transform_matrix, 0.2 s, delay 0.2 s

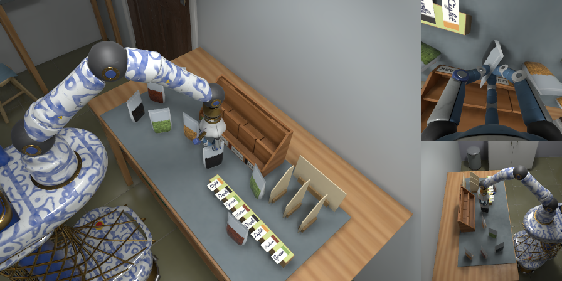R 530 -237 137, 1 0 -100, 31 95 0, 3, tips 0 -11 147, 7 5 146, -7 4 147. Base. Camera 51 -760 1078, 41 46 -79, 74 -67 0
matrix: -0.950 0.313 0.007 0.530 0.313 0.950 0.003 -0.237 -0.006 0.005 -1.000 0.137; gripper: 0.003; thumb: 0.000 -0.011 0.147; index: 0.007 0.005 0.146; middle: -0.007 0.004 0.147
base: 0.000 0.000 0.000

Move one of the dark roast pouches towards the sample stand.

matrix: -0.950 0.313 0.008 0.530 0.313 0.950 0.002 -0.237 -0.006 0.005 -1.000 0.156; gripper: 0.023; thumb: 0.000 -0.024 0.146; index: 0.019 0.011 0.146; middle: -0.019 0.011 0.146
